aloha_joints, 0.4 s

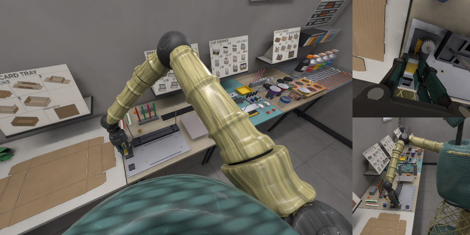R joints 110 -12 47 95 132 50 63, 531 242 57, -25 -6 -97, 23 -97 0, 23. Torso joints 773. Base. Head -11 48. Camera 128 -15 760, 65 -13 -75, -19 -98 0
[1.925, -0.203, 0.829, 1.664, 2.309, 0.870, 1.092, 0.21, 0.773, 0.000, 0.000, 0.000, -0.191, 0.841]

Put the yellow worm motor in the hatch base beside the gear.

[1.913, -0.207, 0.821, 1.661, 2.301, 0.861, 1.095, 0.11, 0.773, 0.000, 0.000, 0.000, -0.191, 0.841]
